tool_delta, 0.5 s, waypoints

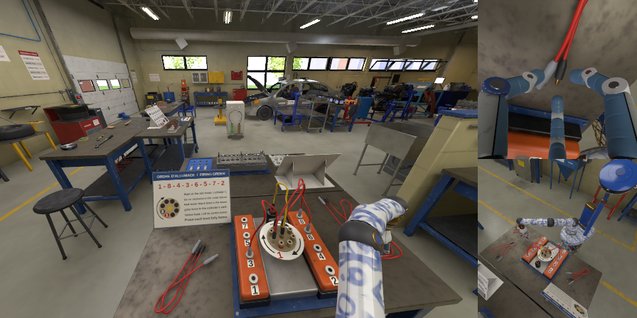R 566 680 443, -7 100 -3, -10 -4 -99, 38, tips 0 -27 147, 23 13 147, -24 14 147. Base. Camera 752, 0 46 89, 100 0 0

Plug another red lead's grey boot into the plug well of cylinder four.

R496497510502498500501t500500500i500500500m500499500 B500500500
